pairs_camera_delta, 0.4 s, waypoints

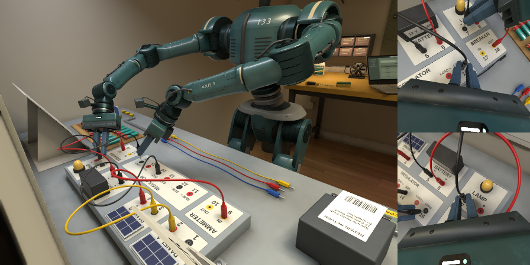R -312 61 724, 5 96 -28, -100 6 3, 12. L -179 52 721, -59 73 34, 5 -39 92, 12. Base. Camera 397, -7 -92 -39

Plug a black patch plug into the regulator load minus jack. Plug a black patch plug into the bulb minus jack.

R: position x=+1 y=+16 z=+9 rotation rx=-0.3 ry=+0.0 rz=-1.0 grip=-12 | L: position x=+3 y=+17 z=+6 rotation rx=-0.2 ry=-0.4 rz=+0.9 grip=-12
